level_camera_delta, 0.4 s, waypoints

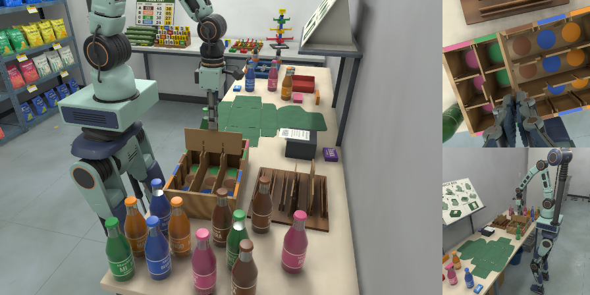R -26 436 876, -1 100 0, -19 0 -98, 3. Base. Camera 655, 0 52 86, 100 0 0

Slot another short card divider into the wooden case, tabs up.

R500537499500500500497 B500500500
